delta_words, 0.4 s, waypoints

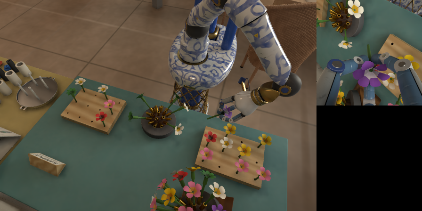R 245 662 445, -54 83 15, 74 55 -38, 8, tips 0 -10 146, 11 6 146, -11 6 146. Base. Camera 867, -1 81 59, 100 1 0

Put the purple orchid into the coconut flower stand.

R left 112 down 76 away 35 tipaway 12 ccw 6 tipleft 21 close 8t500507497i487494493m512494494 B500500500
